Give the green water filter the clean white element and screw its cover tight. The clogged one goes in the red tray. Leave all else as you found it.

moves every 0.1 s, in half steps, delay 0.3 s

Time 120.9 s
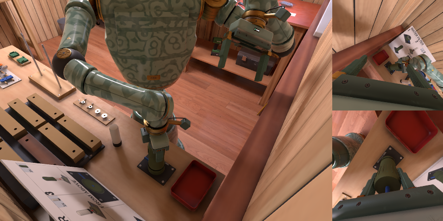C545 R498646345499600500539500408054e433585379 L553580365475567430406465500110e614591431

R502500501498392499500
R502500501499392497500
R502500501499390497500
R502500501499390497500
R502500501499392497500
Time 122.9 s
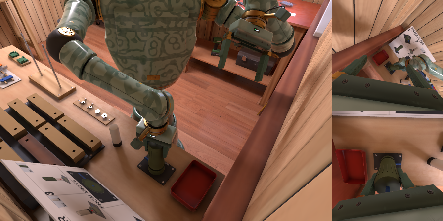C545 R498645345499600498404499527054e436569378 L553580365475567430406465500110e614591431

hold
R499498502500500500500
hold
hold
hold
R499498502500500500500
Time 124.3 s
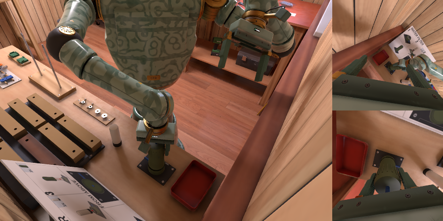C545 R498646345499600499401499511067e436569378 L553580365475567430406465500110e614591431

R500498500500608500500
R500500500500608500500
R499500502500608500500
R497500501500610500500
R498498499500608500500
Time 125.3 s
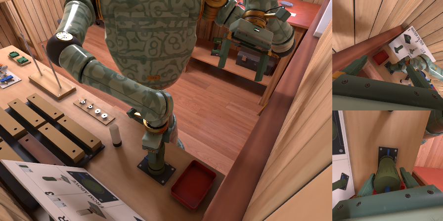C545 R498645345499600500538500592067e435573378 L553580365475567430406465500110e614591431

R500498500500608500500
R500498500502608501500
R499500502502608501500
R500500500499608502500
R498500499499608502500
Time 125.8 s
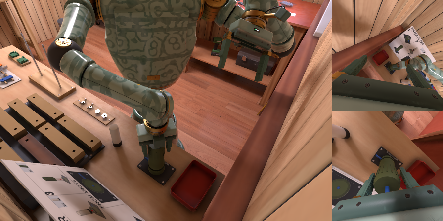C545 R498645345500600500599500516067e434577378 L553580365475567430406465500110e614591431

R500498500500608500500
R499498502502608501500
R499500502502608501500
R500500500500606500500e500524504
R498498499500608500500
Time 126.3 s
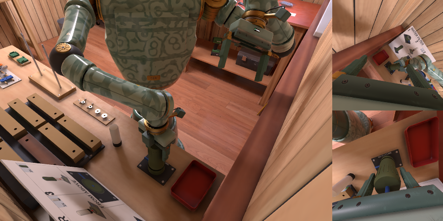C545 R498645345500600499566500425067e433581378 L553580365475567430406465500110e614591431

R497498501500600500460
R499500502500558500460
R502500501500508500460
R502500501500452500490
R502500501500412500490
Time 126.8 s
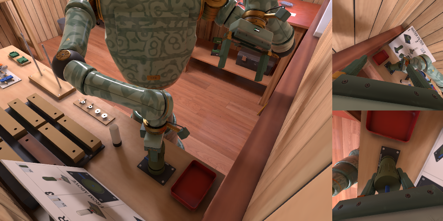C545 R498645345500600500478500402054e433586379 L553580365475567430406465500110e614591431

R501500503500396500490
R501500503500392500500
R501500503498392499500
R501500503498390499500
R501500503498392499500
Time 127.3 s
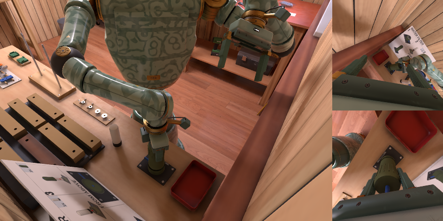C545 R498645345499600500538500408054e433583379 L553580365475567430406465500110e614591431

R501500503499392497500
R501500503499392497500
R503500503499394497500
R503498503499392497500
R503496503499390497500
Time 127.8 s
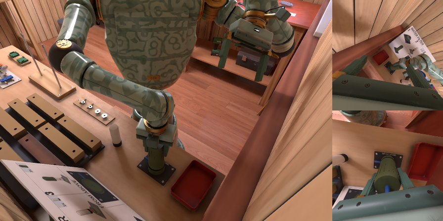C545 R498645345498600500599501485054e434578378 L553580365475567430406465500110e614591431

R503496503500390496500
R503494503500392496500
R503492503502392496500
R503490503502392496500
R503490503502392496500
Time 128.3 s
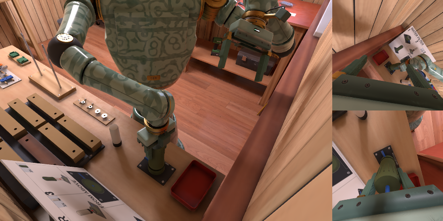C545 R498645345498600499566502575054e435574378 L553580365475567430406465500110e614591431

R503490503502392496500
R503490503502392496500
R502490505503392497500
R502490505503390497500
R502490505503392497500
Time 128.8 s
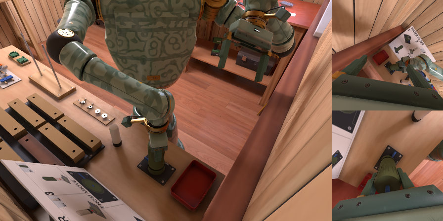C545 R498645345498600498471501596054e436570378 L553580365475567430406465500110e614591431

R502492505503394497500
R499498502501400498500
R498500499500436500500
R498500499500476500500
R500498500
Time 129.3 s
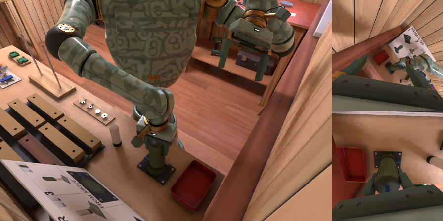C545 R499644346500600500404500527054e436567378 L553580366475567430406465500110e614591431

hold
hold
hold
R499476502
R499452502
R500432500
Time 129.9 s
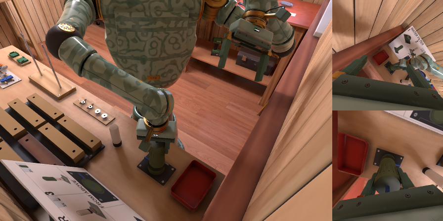C545 R498644345500600500400500508054e436567378 L553580365475567430406465500110e614591431

R500422500 L497502501500500500497
R499408502e493450506 L482516497502504496500
R498398499e494448508 L464534493503508493496
R489398491496506498500 L445552487503514488500
R473406482491514496500 L428568485504516484494
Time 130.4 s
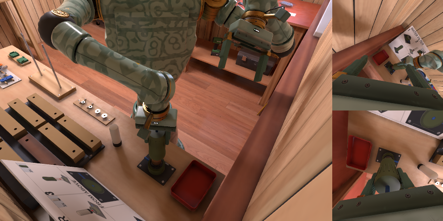C545 R498628345500600500400500509054e435559378 L552581365475567430406465500107e613591431

R451434468487526490500 L418578483505518483500
R433458454482536486500 L415582481506520481495e432550456
R425474446478540486500 L415584481506520481500e428552461
R425480446478540486500 L416582482506520481494e427546467
R426480449478540486500 L417582485506520481500e427542473
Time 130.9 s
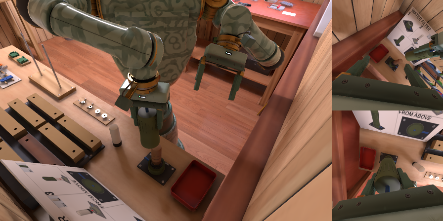C545 R491606340504600491403506523054e427546381 L535598361475573437403478513092e603599422

R426478449478542484500 L417580485505520483496e426538480
R424478448478542484500 L420578483505520483500e429534483
R426480449478538486500 L430568486504518484500
R441482460482530490500 L446552488505512489500
R459486474488522493500 L466536492502508494500
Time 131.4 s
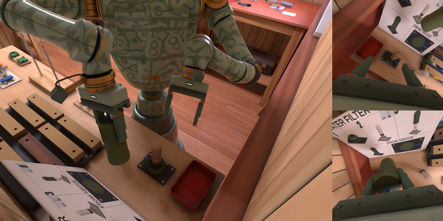C545 R470600325510594468420527554054e406546384 L512621356477581446405494530082e583612413

R479492487493512497500 L484518497501504498500
L496506500498502499497
L500498500498500499497
L502498501500500500500
hold
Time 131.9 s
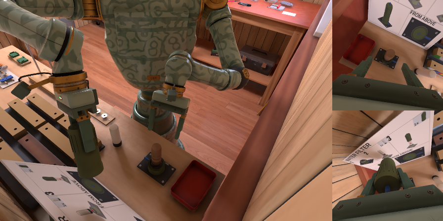C545 R458597317509589455435540565054e396547388 L501631354479584450408500538082e572615410

hold
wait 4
R501498503 L501498503
hold
hold
hold
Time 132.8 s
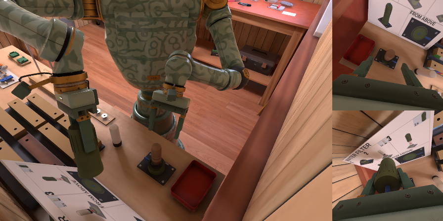C545 R459597317509589455435540565054e396547388 L502631354479584450408500539079e572615410

L492516492
L485534485
L480548476
L478556471
L479560467
L483556469e475516507
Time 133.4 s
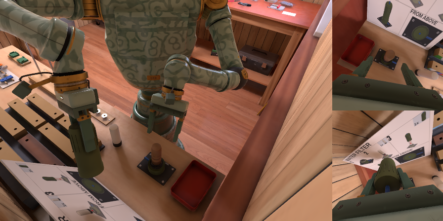C545 R459597317509589455435540565054e396547388 L500635352479584450408500539079e570617411

L489546476
L493534482
L496518490
hold
hold
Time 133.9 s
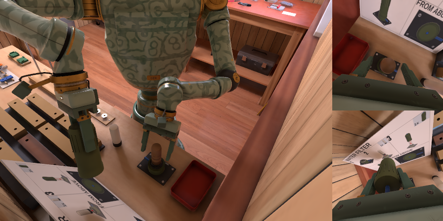C545 R459597317509589455435540565054e396547388 L495649344479584450408500538079e564620412

hold
L501500503500500500460
L501500503500500500460
L500498500500500500460
L500498500500500500460
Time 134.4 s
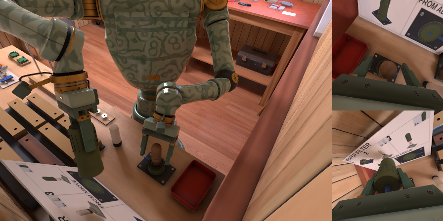C545 R459597317509589455435540565054e396547388 L495652342479584450408500539079e563620412

L499498502500500500463
hold
L500496500
L500476500
L502454501
L512442497500498500500
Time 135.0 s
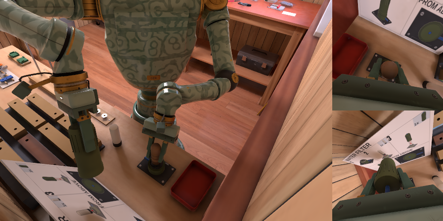C545 R459597317509589455435540565054e396547388 L495652343479584450408500539033e563620412

L531444489500494500500
L560464477500488500500
L586488467500482500500
L599500462500480500500
L599504462500480500500e538496512
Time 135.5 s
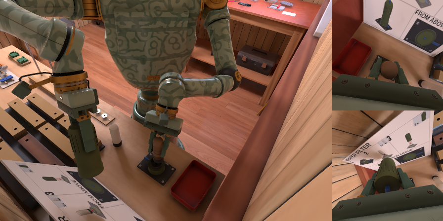C545 R459597317509589455435540565054e396547388 L498641341480584450407500537033e565616409

L588514466498480499500
L574528473498482499500
L546536485
L518536494500496500500
L504522500
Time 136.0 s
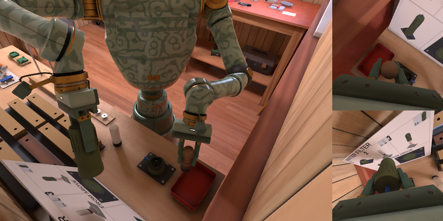C545 R459597317509589455435540565054e396547388 L522641331489584447402500520033e576614411

hold
hold
hold
L501520503
L502538501
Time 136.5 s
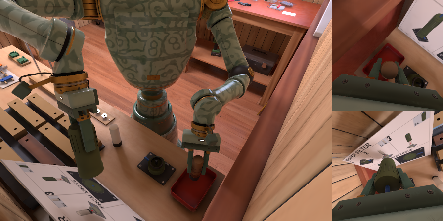C545 R459597317509589455435540565054e396547388 L528648329492584447401500515033e578616413

L500542500
L499534502
L499526502
L499518502
L499510502
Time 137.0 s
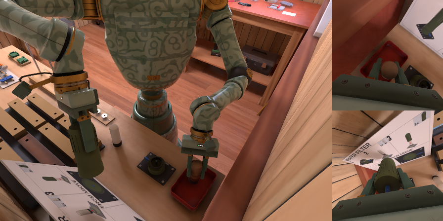C545 R459597317509589455435540565054e396547388 L528656329492584447401500515033e577618415

hold
hold
L500498500
hold
hold
hold
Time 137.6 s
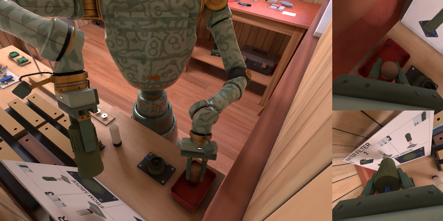C545 R459597317509589455435540565054e396547388 L528659329492584446401500515033e577619416

L499500502500500500540
L499500502500500500540
L499498502500500500535
L500498500
hold
hold
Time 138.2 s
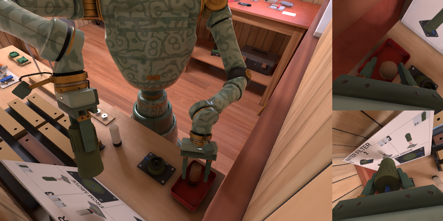C545 R459597317509589455435540565054e396547388 L528659329492584447401500515073e576619416

hold
hold
L501492507
L503474519
L506452533
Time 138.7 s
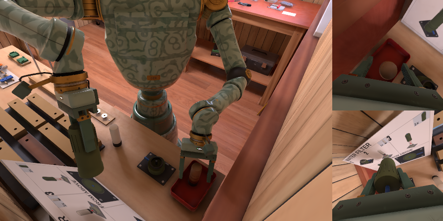C545 R459597317509589455435540565054e396547388 L528659329492584447401500515080e576619415

L506432546
L500422556500502500500
L480424563500508500500
L451440564501514498496
L419468563501522498500
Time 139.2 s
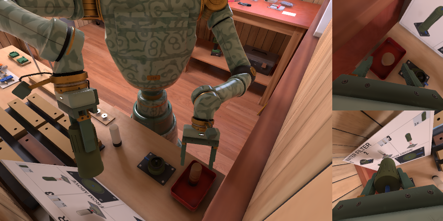C545 R459597317509589455435540565054e396547388 L529648337492584446401500515080e581618417

L395490562502528501497e458514486
L387500561502530501500e447518486
L388500559502530501497e441516486
L387500561500530500500
L387500563500530500497
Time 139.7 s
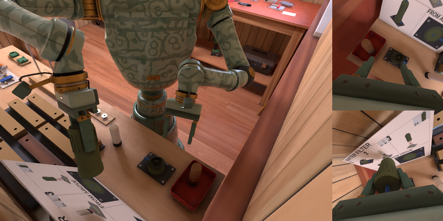C545 R459597317509589455435540565054e396547388 L510637354482584449406500533073e580618416

L389500562500528500500
L393500559502528501497
L400500556502528501500e431506493
L414498548500524500500e440506498
L434498537500518500500
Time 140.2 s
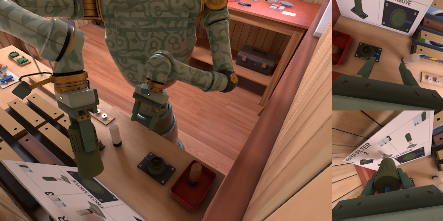C545 R459597317509589455435540565054e396547388 L480638370469584455418501557064e563621412

L460498522499510502500
L483498510
L496500505502502501500
hold
L502498501500500500500
